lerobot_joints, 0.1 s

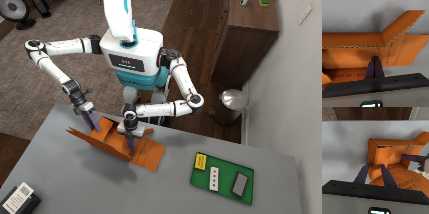R joints 117 42 -111 114 -89 50 -96, 507 -74 75, 40 37 -84, 8 89 44, 45. L joints 92 37 -89 106 68 -84 72, 544 147 19, 43 2 -90, -5 100 0, 2. Torso joints 212. Base. Camera 731 399 934, -46 -17 -87, -29 96 -3
{"right_j1.pos": 116.6, "right_j2.pos": 42.0, "right_j3.pos": -111.3, "right_j4.pos": 113.8, "right_j5.pos": -89.3, "right_j6.pos": 50.2, "right_j7.pos": -96.0, "right_grip.pos": 35, "left_j1.pos": 91.8, "left_j2.pos": 37.4, "left_j3.pos": -89.3, "left_j4.pos": 106.1, "left_j5.pos": 67.8, "left_j6.pos": -83.5, "left_j7.pos": 72.4, "left_grip.pos": 2, "t1.pos": 211.7, "forward.pos": 0.0, "left.pos": 0.0, "turn_left.pos": 0.0}

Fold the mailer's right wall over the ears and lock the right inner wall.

{"right_j1.pos": 117.2, "right_j2.pos": 35.2, "right_j3.pos": -113.4, "right_j4.pos": 112.1, "right_j5.pos": -91.7, "right_j6.pos": 55.3, "right_j7.pos": -92.7, "right_grip.pos": 35, "left_j1.pos": 91.2, "left_j2.pos": 37.1, "left_j3.pos": -90.0, "left_j4.pos": 106.1, "left_j5.pos": 67.4, "left_j6.pos": -83.1, "left_j7.pos": 72.0, "left_grip.pos": 0, "t1.pos": 210.9, "forward.pos": 0.0, "left.pos": 0.1, "turn_left.pos": 0.0}
